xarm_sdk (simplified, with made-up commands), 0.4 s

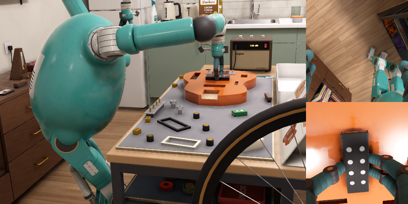R 544 -120 928, 3 4 -100, 55 83 5, 31, tips 0 -25 144, 12 23 147, -12 23 146. L 289 452 1055, 0 0 -100, 34 -94 0, 126, tips 0 75 145, 12 -74 147, -12 -74 147. Base. Camera -200 -1630 1324, 27 92 -29, 95 -30 -4
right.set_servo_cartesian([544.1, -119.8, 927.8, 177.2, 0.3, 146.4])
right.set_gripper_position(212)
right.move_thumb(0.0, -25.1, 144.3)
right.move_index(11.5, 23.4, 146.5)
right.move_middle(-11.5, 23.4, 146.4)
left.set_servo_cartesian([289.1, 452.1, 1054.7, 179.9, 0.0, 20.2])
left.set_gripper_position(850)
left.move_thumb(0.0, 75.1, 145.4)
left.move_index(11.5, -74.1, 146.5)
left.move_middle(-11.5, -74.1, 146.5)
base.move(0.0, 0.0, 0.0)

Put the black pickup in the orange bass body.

right.set_servo_cartesian([543.8, -119.6, 928.1, 177.2, 0.3, 146.4])
right.set_gripper_position(263)
right.move_thumb(0.0, -29.9, 144.7)
right.move_index(11.5, 28.0, 147.0)
right.move_middle(-11.5, 28.1, 146.9)
left.set_servo_cartesian([289.0, 452.2, 1055.0, 179.8, -0.1, 20.1])
